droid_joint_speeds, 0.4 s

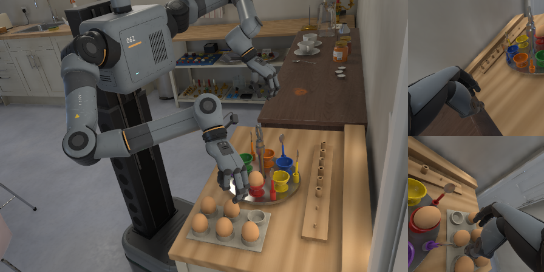R joints 26 43 -42 108 10 -94 68, 574 -241 96, -7 -19 -98, 91 -41 1, 58, tips 16 10 124, 27 84 125, 6 85 125, -13 40 66. L joints 65 92 -73 131 -126 56 -110, 460 198 162, 0 -1 -100, -100 0 0, 23, tips 17 -27 123, 25 -66 125, 6 -66 124, -13 -41 67. Torso joints 681. Base. Camera 971 -782 655, -56 66 -50, 81 57 -14

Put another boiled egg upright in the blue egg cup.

[-0.06, -0.07, -0.11, -0.18, -0.12, 0.17, 0.06, 0.47, 0.000, 0.016, 0.000, 0.000, -0.014, 0.000, 0.000, -0.015, 0.000, 0.000, 0.000, 0.000, 0.00, 0.00, 0.00, 0.00, 0.00, 0.00, 0.00, 0.76, 0.000, 0.000, 0.000, 0.000, 0.000, 0.000, 0.000, 0.000, 0.000, 0.000, 0.000, 0.000, 0.000, 0.000, 0.000, 0.000]
